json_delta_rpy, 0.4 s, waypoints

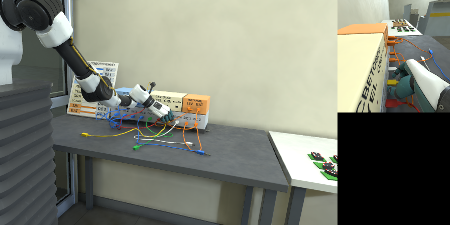R 561 -535 65, 54 -29 -79, -48 -88 0, 15, tips 15 26 124, 16 69 126, 7 43 74, -10 40 66, -21 39 59. Base. Camera -688 -626 395, 97 7 -23, 8 -99 6

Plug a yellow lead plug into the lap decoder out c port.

{"arm": {"position": {"x": -32.2, "y": 6.3, "z": 37.9}, "rotation": {"roll": -0.1, "pitch": -0.1, "yaw": 5.4}, "grip": 0.17, "thumb": {"thumb_x": 1.4, "thumb_y": -0.6, "thumb_z": 0.5}, "index": {"index_x": 0.0, "index_y": -0.3, "index_z": 0.0}, "middle": {"middle_x": 0.0, "middle_y": 0.1, "middle_z": 0.2}, "ring": {"ring_x": 0.0, "ring_y": 0.1, "ring_z": -0.6}, "little": {"little_x": 0.3, "little_y": 0.0, "little_z": 0.0}}, "base": {"forward": 0.4, "left": -0.1, "turn_left": 0.1}}
